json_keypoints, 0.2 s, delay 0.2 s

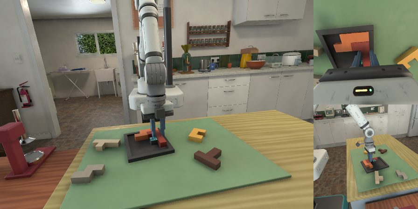R 542 42 35, 0 -1 -100, -26 97 0, 23. Camera 1074 40 312, -96 1 -29, 2 100 -5
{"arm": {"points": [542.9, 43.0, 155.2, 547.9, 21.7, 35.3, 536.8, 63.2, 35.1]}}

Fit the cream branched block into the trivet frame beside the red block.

{"arm": {"points": [543.2, 43.2, 158.3, 549.8, 15.5, 38.4, 535.3, 69.5, 38.2]}}
